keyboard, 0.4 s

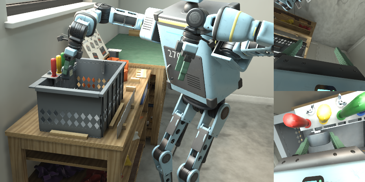R -318 436 1387, -28 96 4, 14 0 99, 68. L 180 320 1058, -21 98 1, -3 0 -100, 110. Base. Camera 703, 2 36 93, 100 -5 0

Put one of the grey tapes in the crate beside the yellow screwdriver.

R> a4 f7 w1 i1 x16
